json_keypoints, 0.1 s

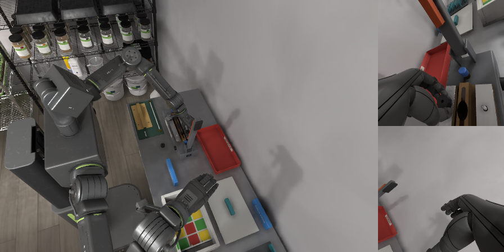R 381 -371 1343, 44 23 -87, 76 41 50, 81, tips 13 -10 103, 18 89 104, 3 90 105, -11 90 102, -24 88 86. L 550 91 934, -1 1 -100, -64 77 1, 17, tips 12 -25 104, 20 -54 105, 6 -54 105, -8 -35 48, -18 -34 43. Base. Camera 232 -575 1978, 26 54 -80, 93 -35 7
{"right": {"points": [327.6, -398.8, 1446.8, 342.3, -391.1, 1317.8, 419.1, -350.1, 1368.1], "thumb": [12.5, -10.4, 103.3], "index": [17.7, 89.0, 104.3], "middle": [3.3, 89.6, 105.3], "ring": [-10.5, 89.9, 102.2], "little": [-23.7, 87.8, 85.8]}, "left": {"points": [551.2, 89.4, 1054.1, 538.7, 105.0, 934.4, 562.0, 76.7, 933.9], "thumb": [12.1, -24.7, 104.0], "index": [19.7, -54.3, 105.3], "middle": [5.5, -53.6, 104.8], "ring": [-8.0, -34.7, 47.6], "little": [-17.9, -34.0, 43.3]}, "base": [0.0, 0.0, 0.000]}

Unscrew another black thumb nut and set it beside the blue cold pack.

{"right": {"points": [327.5, -399.1, 1446.6, 342.1, -391.4, 1317.5, 419.0, -350.5, 1367.9]}, "left": {"points": [549.6, 89.0, 1053.9, 539.2, 94.5, 934.0, 558.9, 84.5, 933.8], "thumb": [15.1, -44.6, 97.0], "index": [18.1, -44.0, 102.0], "middle": [5.1, -44.0, 100.9], "ring": [-8.1, -34.9, 47.5], "little": [-17.7, -34.2, 43.1]}}
